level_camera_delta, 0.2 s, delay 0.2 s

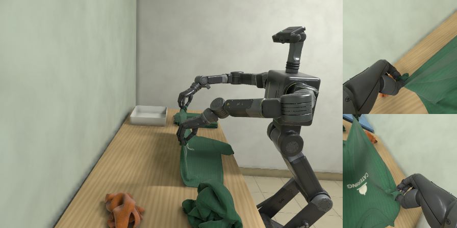R 109 452 1652, -16 98 -12, -81 -20 -56, 0, tips 18 46 122, 24 60 125, 4 61 126, -13 54 122, -28 56 109. L 84 452 1083, -20 98 3, 97 20 -13, 0, tips 17 -46 121, 16 -59 125, 4 -58 125, -12 -52 122, -28 -54 110. Base. Camera 678, 1 29 96, 100 -5 0

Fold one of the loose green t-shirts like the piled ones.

R461548503500503501500t502527484i496479491m501488494r500500500l500500500 L463548501500500500500t503473484i503522491m501510495r500500500l500500500 B500500500
